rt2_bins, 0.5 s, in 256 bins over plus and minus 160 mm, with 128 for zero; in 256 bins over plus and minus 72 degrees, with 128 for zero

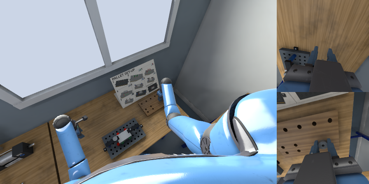R 550 -358 50, 0 0 -100, 29 -96 0, 29. L 398 302 121, -1 0 -100, 95 30 -1, 34. Base. Camera 101 -20 900, 55 -16 -82, -27 -96 0

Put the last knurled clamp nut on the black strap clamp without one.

0 95 182 144 128 128 195 254 128 128 128 128 128 128 164 128 128 128
